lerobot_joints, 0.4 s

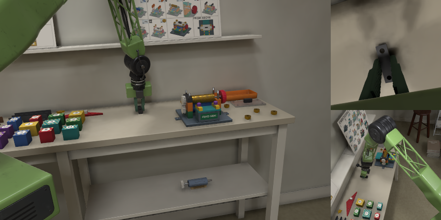R joints -14 52 106 43 11 -71, 864 241 3, 18 18 -97, 70 -71 0, 19. Torso joints 681. Base. Camera -22 -498 382, 79 53 -32, 54 -84 -5
{"j1.pos": -14.5, "j2.pos": 52.1, "j3.pos": 106.4, "j4.pos": 42.6, "j5.pos": 11.4, "j6.pos": -71.2, "grip.pos": 19, "t1.pos": 680.9, "forward.pos": 0.0, "left.pos": 0.0, "turn_left.pos": 0.0}

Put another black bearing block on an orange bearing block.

{"j1.pos": -13.7, "j2.pos": 48.2, "j3.pos": 107.5, "j4.pos": 34.9, "j5.pos": 13.8, "j6.pos": -64.1, "grip.pos": 0, "t1.pos": 680.9, "forward.pos": 0.0, "left.pos": 0.0, "turn_left.pos": 0.0}
